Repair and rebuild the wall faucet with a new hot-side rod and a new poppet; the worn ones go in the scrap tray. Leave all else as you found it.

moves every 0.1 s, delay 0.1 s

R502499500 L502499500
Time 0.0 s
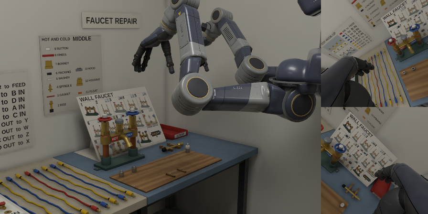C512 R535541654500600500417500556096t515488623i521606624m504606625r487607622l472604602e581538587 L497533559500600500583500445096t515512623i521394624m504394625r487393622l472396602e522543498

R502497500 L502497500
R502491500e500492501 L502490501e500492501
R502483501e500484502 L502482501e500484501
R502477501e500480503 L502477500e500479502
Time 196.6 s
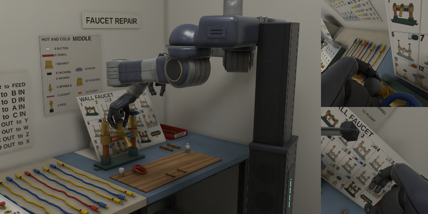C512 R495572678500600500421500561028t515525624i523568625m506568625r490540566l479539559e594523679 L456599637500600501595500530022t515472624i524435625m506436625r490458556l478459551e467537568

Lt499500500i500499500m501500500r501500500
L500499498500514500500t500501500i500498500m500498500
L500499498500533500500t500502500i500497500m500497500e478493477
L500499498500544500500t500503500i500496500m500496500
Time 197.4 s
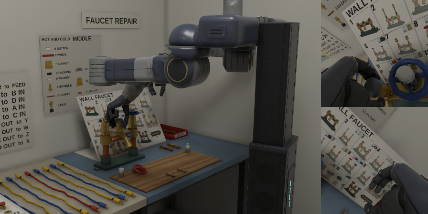C512 R495572678500600500421500561028t515525624i523568625m506568625r490540566l479539559e594523679 L456599636500600499586500450034t515478624i524430625m506429626r490459560l478461554e452533548

L501499499501546499500t500499500l500499503e486500465
L500499499501543499500r499499503l500500503e491497475
L500499499501539499500r499500502e494496482
L500499499501536500500r500500502
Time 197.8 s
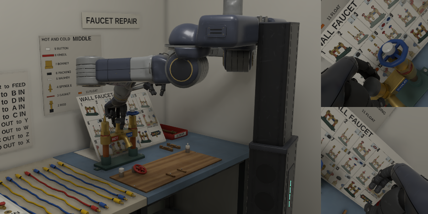C512 R495572679500600500421500561028t515525624i523568625m506568625r490540566l479539559e594523679 L456599636500600499537499407034t515478624i524429625m506429626r490459564l478460558e447531536

L500498499501534500500l501500501
L500498500500533499500
L500499499501527499500
L501500499501514500500
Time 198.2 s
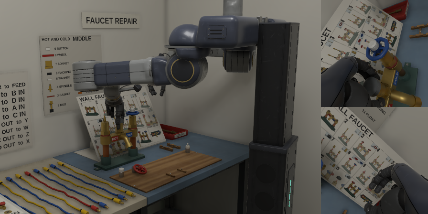C512 R495572679500600500421500561028t515525624i523568625m506568625r490540566l479539559e594523679 L456599637500600499488499401033t515477624i524429625m506429626r490460566l479460559e447539534

hold
hold
hold
Lt500495500i500505500m500505500
L500499498500499500500
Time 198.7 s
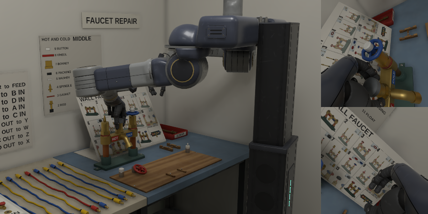C512 R495572679500600500421500561028t515525624i523568625m506568625r490540566l479539559e594523679 L456599637500600500481500402033t515477624i524429625m506429626r490460566l479460559e448539534

L501499498500500500500t500495500i500505500m500506500
L501499499500502500500t500495500i500501500m500506500
Lt500500499i500502500m500501500
L500500498500497500500t501491498i499505499m500504498r500500499e500497500
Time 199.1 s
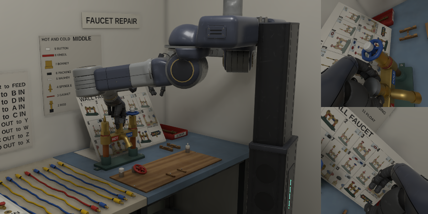C512 R495572679500600500421500561028t515525624i523568625m506568625r490540566l479539559e594523679 L456599637500600500480500402024t515473625i524433626m506434626r490460566l479460559e448539534

L500500498500485500500t502483495i498509497m500508496r500500497l500500498e498488498
L500499498500473500500t502477492i498512496m500511495e498485500
L501499498500468500500t502478493r500500497l501500497
L501499498500466500500r500500497
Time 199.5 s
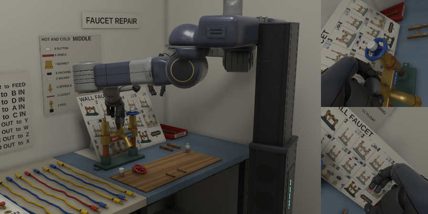C512 R495572679500600500421500561028t515525624i523568625m506568625r490540566l479539559e594523679 L456599637500600499507499400021t515471624i524434625m507434625r490460563l479460557e447533534

L501499498500464500500l501500498
L500499499500463500500r500500497l500500498e506495520
L500499499500457500500
L500499498500450501500m499511496r500500497l500500498e515499537
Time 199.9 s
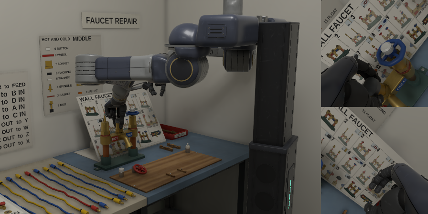C512 R495572679500600500421500561028t515525624i523568625m506568625r490540566l479539559e594523679 L456599637501600499551499414021t515471624i524434625m507434625r491460561l479460555e448531539

L500499499500446501500
L499499499500444500500e527504547
L499499498500444500500t503479493r499499498l500499499
L499499498500445501500
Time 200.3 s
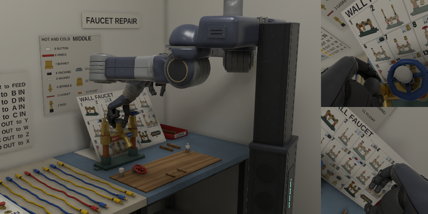C512 R495572679500600500421500561028t515525624i523568625m506568625r490540566l479539559e594523679 L456599637501600500599499486021t515471624i524435625m506435625r491460558l479460553e460533561

L500499497500461500500
L500499497500484500500t503478492m500509496r500498499l500499499
hold
hold
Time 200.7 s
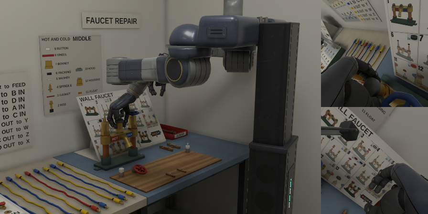C512 R495572679500600500421500561028t515525624i523568625m506568625r490540566l479539559e594523679 L456599637500600500595500530021t515472624i524435625m506435625r490458556l478459551e466535568

L500499498500499500500t502480494i499509498
L500499498500501500500t500491498i499504499m500504499
L500499498500518500500t499500500i500499500m500499500e488494488
L499499498500537500500t500502500i500498500m500498500
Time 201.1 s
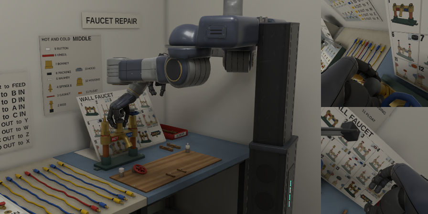C512 R495572679500600500421500561028t515525624i523568625m506568625r490540566l479539559e594523679 L456599637500600500596500527022t515472624i524435625m506435625r490457556l478458551e464534566

L500499498500545500500t500503500i500497500m500497500e472492466
L500499498500546500500t499503500i500496500m500496500
L501499498500546500500e477492464
L501499499500547500500m500498500r500501501l500500501
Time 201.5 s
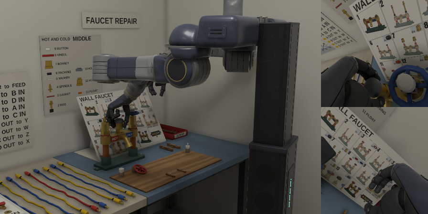C512 R495572678500600500421500561028t515525624i523568625m506568625r490540566l479539559e594523679 L456599636500600500595500470029t515476624i524432625m506432625r490457556l478458551e456532555

L502500499500547499500t500501500m500499500r500500503e483498463
L502499499501546499500m500499500r500501504l501502505
L501499499501541499500i500499500r500502507l500501503e491495475
L500499499501537499500l501503504
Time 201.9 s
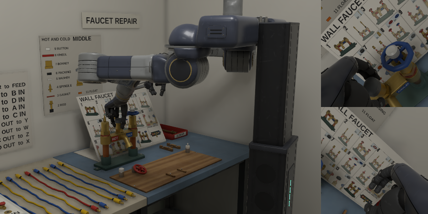C512 R495572679500600500421500561028t515525624i523568625m506568625r490540566l479539559e594523679 L456599636500600499555499416032t515477624i524430625m506430625r490458559l478459553e448530540

L500499500501535500500r500501505l501502503
L500499500501533500500r500500502
L500498499501533499500
L500499498501526499500r500500501l500499501e502517502
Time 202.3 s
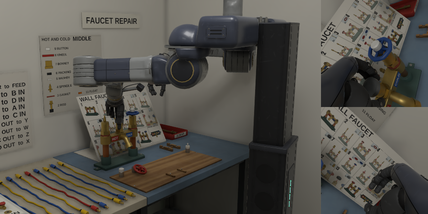C512 R495572679500600500421500561028t515525624i523568625m506568625r490540566l479539559e594523679 L456599637500600499499499400033t515477624i524429625m506429625r490460565l479462558e447536534

L501500498501513500500
hold
L501499499l500500501
L500499499l500500501
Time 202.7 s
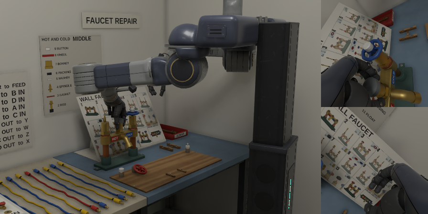C512 R495572679500600500421500561028t515525624i523568625m506568625r490540566l479539559e594523679 L456599637500600500481500402033t515477624i524429625m506429625r490460566l479461559e447537534

Lt500495500i500505500m500505500
L500499498500499500500
Lt500495500i500505500m500505500
L500499499500501500500t500496500i499505500m500501500
Lt500499500i499501500
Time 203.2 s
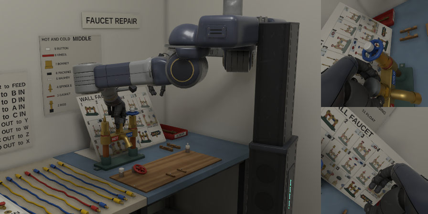C512 R495572679500600500421500561028t515525624i523568625m506568625r490540566l479539559e594523679 L456598637500600500482500402025t515473624i524433626m506433626r490460566l479461559e447537534

Lt501491498i499504499m500505498r500499498l500500499
L500500498500492501500t501483495i499508498m499509497r500500497l501500497
L500500498500479501500t501484495r500500497
L500499498500471500500t501484495i499509497m500509497r500500497l501499497
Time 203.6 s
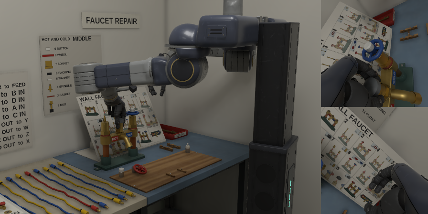C512 R495572679500600500421500561028t515525624i523568625m506568625r490540566l479539559e594523679 L456599637500600500485500401023t515472624i524434626m506434625r490460565l479461558e447536534

L500499498500468500500t501484495m500509497r500500497
L500500498500466500500i498510497r500500497l500500498
L500499498500465500500t502483495r500500497l500500498
L500499498500463500500m500510497l500500498
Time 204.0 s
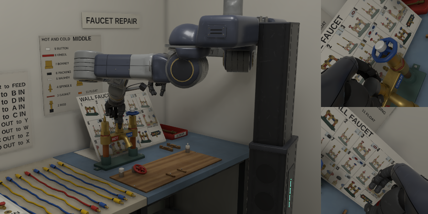C512 R495572679500600500421500561028t515525624i523568625m506568625r490540566l479539559e594523679 L456599637500600500531500405021t515471624i524435625m506434625r490460561l479460555e447528537

L500499499500455500500r500499497l500499498
L500499499500448500500t501482494i498511497l500499498e518504541
L500499499500445500500t501480494m499510496
L500499498500445500500t501478493i498511497m499510496r499499499l500499499e528507546
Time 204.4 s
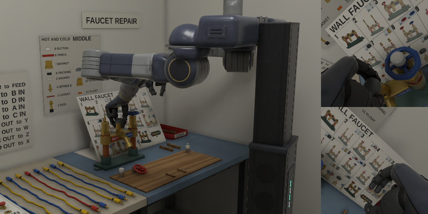C512 R495572679500600500421500561028t515525624i523568625m506568625r490540566l479539559e594523679 L456599637500600500583500444022t515472624i524435625m507435625r491459558l479460552e452528549

L500499498500445500500t502477493
L500499497500449501500m500510496r499499499l500499499
L500499497499468501500t503477492r500499499
L500499497499488500500e511500511
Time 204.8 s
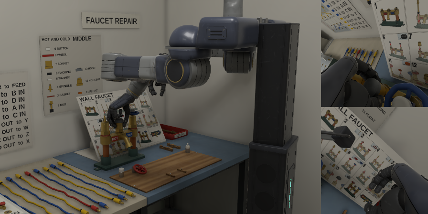C512 R495572679500600500421500561028t515525624i523568625m506568625r490540566l479539559e594524679 L456598637500600501598500521021t514472624i524436625m506435625r490458557l478458551e464533567

hold
hold
Lt501482495i499508498m500508497r500499500
L500499498500503500500t500494499i500503499m500503499r500499500
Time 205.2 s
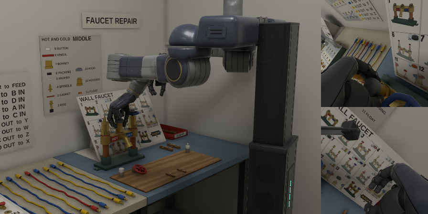C512 R495572679500600500421500561028t515525624i523568625m506568625r490540566l479539559e594523679 L456598637500600500595500531021t515472624i524436625m506435625r490458556l478458551e467532569

L500499498500519500500t500501500i500499500m500499500r500501500
L500499498501537500500t500502500i499498500m500498500r500501500
L500500498501545500500t500503500i499497500m500497500e472491466
L500500498500546500500t499503500i500496500m500496500
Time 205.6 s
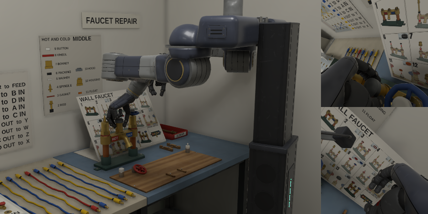C512 R495572679500600500421500561028t515525624i523568625m506568625r490540566l479539559e594523679 L456598637500600500600500504025t516474625i524434626m506434625r490458556l478458551e461531563

L501499498500546500500t499503500i500496500m500496500r500500503l500502504e477493464
L502500499500547500500m500497500r500501504l500501503
L501499499501547500500t500501500r500501507l501502506e482496464
L501499499501546499500
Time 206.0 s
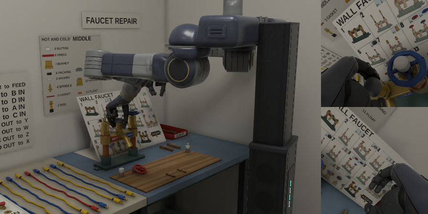C512 R495572679500600500421500561028t515525624i523568625m506568625r490540566l479539559e594523679 L456599637500600499574500433034t515478625i524429626m506429625r490459560l478460554e450528544

L501499498500541499500r500501504l500500503e491497476
L501499499501536499500r500500502l500500502
L500499499501533500500r500500502l500500502e496506487
L500499499501532500500
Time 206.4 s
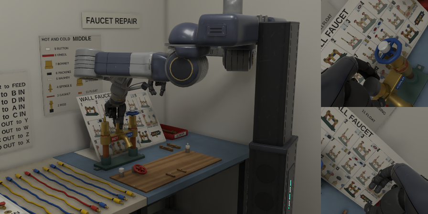C512 R495572679500600500421500561028t515525624i523568625m506568625r490540566l479539559e594523679 L456599636500600499524499403034t515478625i524429626m506429625r490460565l478461558e447528536

L500498500501532500500t500499500
L500499499501527500500
L500500498500515500500
L501499498500505500500
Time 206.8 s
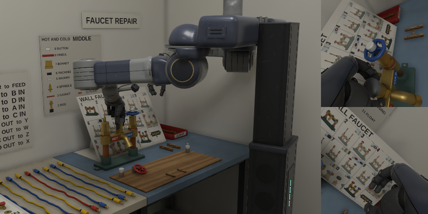C512 R495572679500600500421500561028t515525624i523568625m506568625r490540566l479539559e594523679 L456598637500600500486500401033t515477625i524429626m506429625r490460566l479461559e447535534

hold
hold
L500500498500499500500t500494500i500506500m500505500
hold
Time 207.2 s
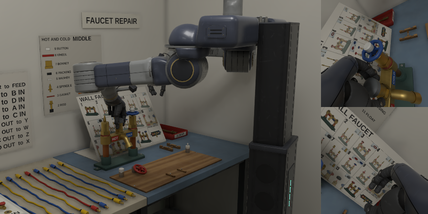C512 R495572679500600500421500561028t515525624i523568625m506568625r490540566l479539559e594523679 L456598637500600500481500402033t515477625i524429626m506429625r490460566l479461559e447536534

L500499499500500500500t500495500i500506500m500506500
L500499499500502500500t500499500i500502500m500501500
Lt500491497i499505498m500504498r500500499l500500499
L500500498500497500500t501482494i499509497m500507496r500500497l500500497
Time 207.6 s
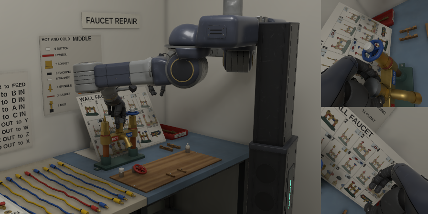C512 R495572679500600500421500561028t515525624i523568625m506568625r490540566l479539559e594523679 L456598637500600500481500402025t515473625i524434626m506433626r490460566l479461559e447537535

L500499498500485500500t502476492i498512496m499510496l501500497e498483499
L500499498500473500500t502478493r500500497e499477501
L501499498500468500500r500500497l501499498e500488502
L501499499500466500500m500510496l500499498e502500507
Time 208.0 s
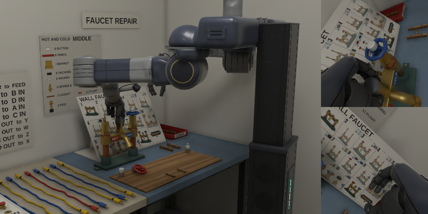C512 R495572679500600500421500561028t515525624i523568625m506568625r490540566l479539559e594523679 L456599636500600499501499400021t515471624i524434625m506434625r490460563l479461556e447531534

L500499498500464500500r500500497l500500498
L500499499500462501500l500500498e506496519
L500499499500457501500r500499497l500499498e510494529
L500499499500450500500
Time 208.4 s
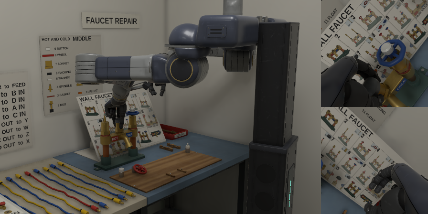C512 R495572679500600500421500561028t515525624i523568625m506568625r490540566l479539559e594523679 L456599637500600500552499414021t515471624i524435625m506434625r490460559l479460554e448530539

L499499499500446500500e521505542
L499499498500445500500r499499498l500499498
L499499498500444501500e532508546
L499499498500445501500
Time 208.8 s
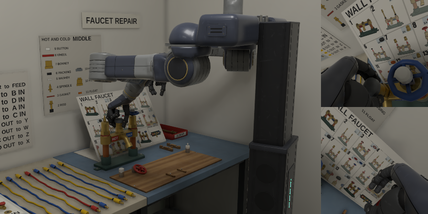C512 R495572679500600500421500561028t515525624i523568625m506568625r490540566l479539559e594523679 L456599637501600501599499485021t515471624i523435625m506435625r490458557l478458551e460532561

L500498497499461500500
L500499497499483500500
hold
hold
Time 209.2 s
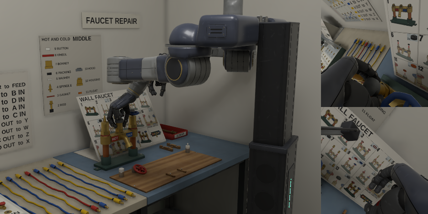C512 R495572679500600500421500561028t515525624i523568625m506568625r490540566l479539559e594523679 L456599637500600500595500531021t515471624i523435625m506435625r490458556l478458551e467535569

L500499497500500500500t502480493i499510497m500508497r500499500
L500499497500502500500t500491498i499505499m500504499
L499499498500519500500t499500500i500499500m500499500r500501500e487492488
L499499498500537500500t500502500i500498500m500498500r500501500
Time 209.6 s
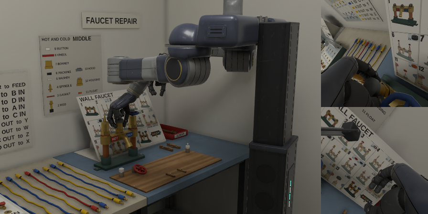C512 R495572679500600500421500561028t515525624i523568625m506568625r490540566l479539559e594523679 L456598637500600500595500530022t515472624i524435625m506435625r490457556l478458551e467535569

L500499497500545500500t500502500i500497500m500497500
L500499497500547499500t500503500i500496500m500496500e473493463
L501500498500547499500m500498500
L502500499501547499500m500499500e479496461
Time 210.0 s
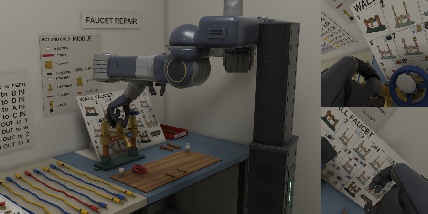C512 R495572678500600500421500561028t515525624i523568625m506568625r490540566l479539559e594523679 L455598636500600499593500463030t515476625i524431625m506431625r490458556l478458551e453530551

L502500499501547499500r500501502l500501502
L502499499501547500500i500499500m500499500r500501506l500501503e487500468
L502499499501543500500l501502506e491495476
L501498499501538499500l500501504
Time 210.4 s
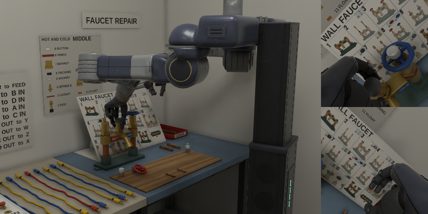C512 R495572679500600500421500561028t515525624i523568625m506568625r490540566l479539559e594523679 L456599636500600499548499412032t515477625i524429625m506430625r490460560l478459553e448529538

L500498499501535499500r500500502l500500502
L500498499501533500500r500500502l500500502e498514490
L500499499501533500500r500500502
L501499499501526500500r500500502
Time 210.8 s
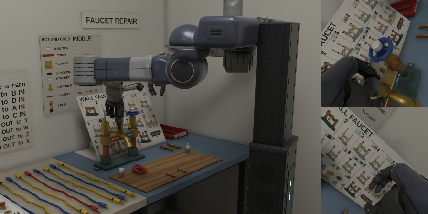C512 R495572679500600500421500561028t515525624i523568625m506568625r490540566l479539559e594523679 L456598637500600499499499400033t515477625i524429625m506429625r490460563l478460557e447534534

L501499499501513500500r500500502l500500501
Lr500500502
Ll501500501
hold
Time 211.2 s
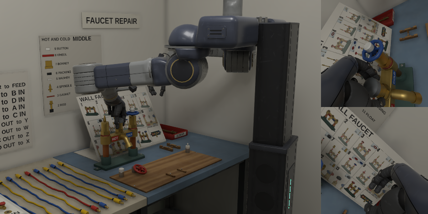C512 R495572679500600500421500561028t515525624i523568625m506568625r490540566l479539559e594523679 L456598637500600500481500402033t515477625i524429625m506429625r490460566l479460559e447537534

Lt500494500i500505500m500504500l501501501
L500500498500499500500
Li500505500m500504500
L501499499500501500500t499500500i500505500m500504500
L501499499500502500500t500496499i500502500m500501500
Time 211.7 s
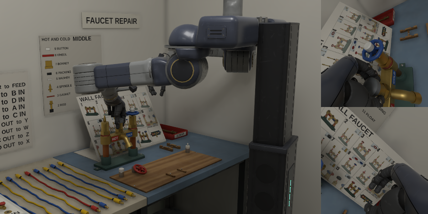C512 R495572679500600500421500561028t515525624i523568625m506568625r490540566l479539559e594523679 L456598637500600500482500402025t515473625i524433626m506433625r490460566l479461560e447537534

Lt501487496i499505498m500504498r500500498l500500498
L500500498500492500500t502478493i498509497m500507497r500500497l500500497
L500499498500479500500t502476492i498510496m500509496r500500497l501500497e498481499
L500499498500470500500i498511497m500510497r500500497l501499497e499479503
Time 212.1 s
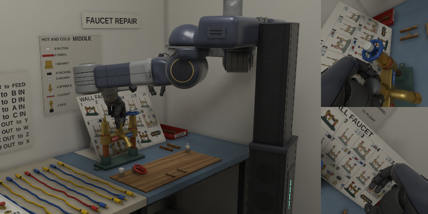C512 R495572679500600500421500561028t515525624i523568625m506568625r490540566l479539559e594523679 L456599637500600499490500401022t515471624i524434625m506434625r490460564l479461557e447534534

L501499499500467500500t502478493r500500497
L501499499500466500500r500500497l500500498
L500499499500465500500r500500497l500500498
L500499499501463500500e507493521
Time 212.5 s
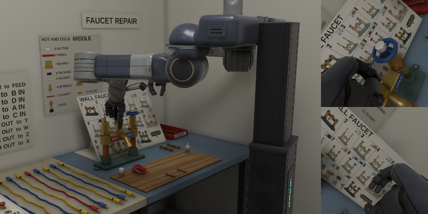C512 R495572679500600500421500561028t515525624i523568625m506568625r490540566l479539559e594523679 L456598637500600499537499407021t515471624i524434625m506434625r490460560l479460554e448528538

L500499499500456500500m499510496r500499497l500499498
L500499499500449500500e517503540
L499499499500445500500
L499499498500444501500r500499499l500499499e528507545
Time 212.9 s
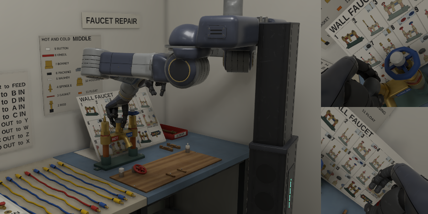C512 R495572679500600500421500561028t515525624i523568625m506568625r490540566l479539559e594523679 L456598637500600500588500452021t515471624i523434625m505435625r490459557l479459552e454528553

L499499498500444500500
L499499498499448500500e535510541
L500499497499468500500t503477492r499499499
L500499497500488500500
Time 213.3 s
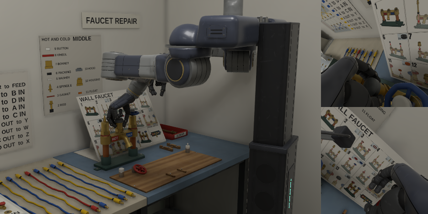C512 R495572679500600500421500561028t515525624i523568625m506568625r490540566l479539559e594523679 L456598637500600500596500526021t515471624i523435625m505435625r490458557l478459551e466532569

hold
hold
Lt501483495i499508498m500506498
L499499497500503500500t500494498i500503499m500502499
